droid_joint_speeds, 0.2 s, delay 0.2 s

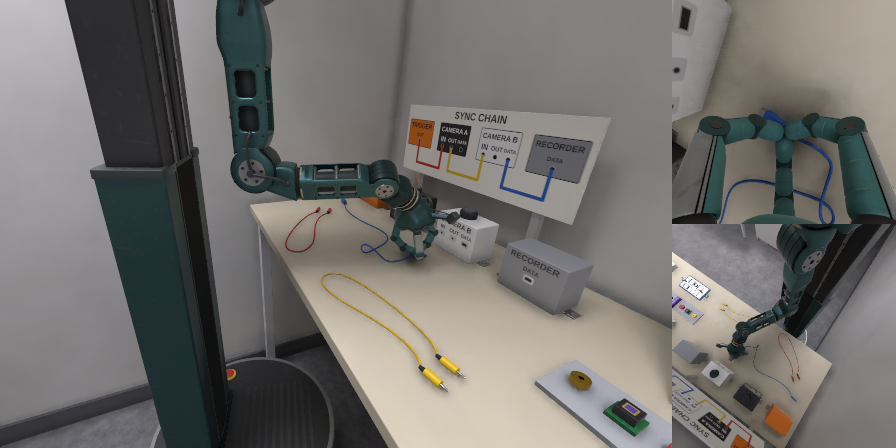R joints 9 -7 102 -150 47 -37, 458 -5 14, 25 7 -97, -92 -28 -26, 5, tips 0 -10 135, 9 5 137, -10 6 136. Torso joints 740. Base. Camera 129 -652 377, 16 91 -38, 99 -16 4

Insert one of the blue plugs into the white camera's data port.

[0.00, -0.01, 0.15, -0.07, 0.13, 0.10, 1.00, 0.000, 0.000, 0.000, -0.005, -0.005, -0.004, 0.006, -0.006, -0.003, 0.000, 0.000, 0.000, 0.00]
